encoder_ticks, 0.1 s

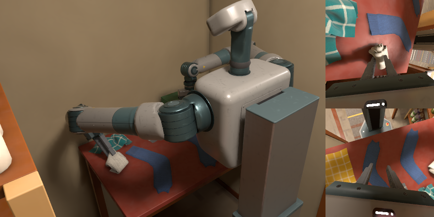R joints 83 37 -92 125 -87 83 -67, 430 -111 192, -19 9 -98, 43 90 0, 51. L joints 77 30 -105 49 -61 93 -50, 615 285 65, -53 -24 -81, -74 -34 58, 32. Torso joints 794. Base. Camera -520 660 980, 73 -46 -50, -56 -82 -7
2992,2468,998,3466,1054,2992,1280,51,2920,2385,856,2609,1357,3103,1483,32,794,0,0,2048

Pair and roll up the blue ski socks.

2992,2468,998,3466,1054,2992,1281,51,2957,2421,848,2703,1321,3050,1540,38,794,0,0,2048
